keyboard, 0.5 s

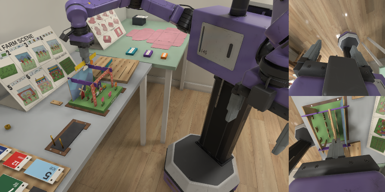R -271 396 823, 0 100 1, -94 0 33, 2. L 225 289 278, 0 100 0, -55 0 84, 94. Base. Camera 595, 0 59 81, 100 0 0

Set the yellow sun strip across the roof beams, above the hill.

R> a1 f18 s3 x2
